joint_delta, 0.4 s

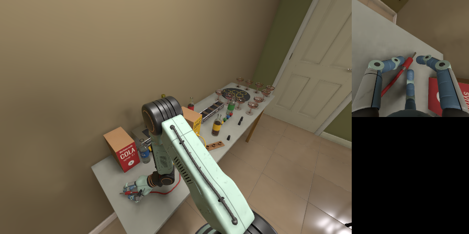R joints 3 53 128 -56 -58 54, 438 155 25, 45 68 -58, 88 -24 41, 31, tips 0 -23 146, 20 11 146, -20 12 146. Torso joints 306. Base. Head -38 38. Camera 38 157 771, 62 -49 -62, -62 -79 0

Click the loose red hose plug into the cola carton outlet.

R495514490508498496488t500506500i495497500m505497500 B500500500
